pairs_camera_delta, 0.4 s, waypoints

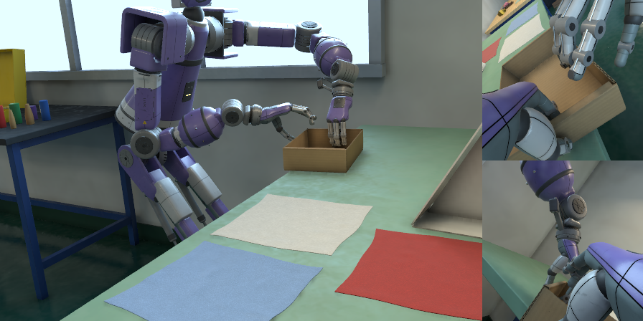R 187 -96 1650, 73 66 20, 69 -70 -18, 70, tips 15 10 124, 21 104 125, 4 87 125, -13 88 122. L 300 -61 1651, 13 93 36, 37 -38 85, 4, tips 16 -42 123, 21 -60 124, 5 -61 123, -13 -61 120. Base. Camera 1228, -8 -96 -27

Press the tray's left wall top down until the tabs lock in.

R: position x=-28 y=-15 z=-52 rotation rx=+1.0 ry=+3.6 rz=+13.7 grip=-10 thumb thumb_x=+0 thumb_y=+2 thumb_z=+0 index index_x=+0 index_y=-7 index_z=+1 middle middle_x=+0 middle_y=-6 middle_z=+0 ring ring_x=+0 ring_y=-3 ring_z=+0 | L: position x=+1 y=+3 z=+3 rotation rx=+0.6 ry=+0.4 rz=+0.3 grip=-4 thumb thumb_x=+4 thumb_y=-29 thumb_z=-16 index index_x=-1 index_y=+17 index_z=-7 middle middle_x=+0 middle_y=+6 middle_z=-2 ring ring_x=+0 ring_y=+2 ring_z=+0 | base forward=+0 left=+0 turn_left=+0.0
